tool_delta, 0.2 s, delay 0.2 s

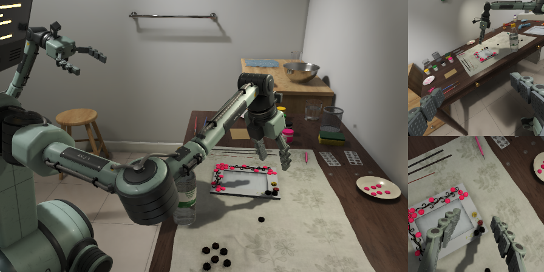R 188 418 751, 30 91 29, 68 0 -73, 60. L -365 249 1065, 86 37 -36, -42 10 -90, 116. Camera 517, 0 43 90, 100 -1 0

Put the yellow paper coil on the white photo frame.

R491500452500500500499 L500500500
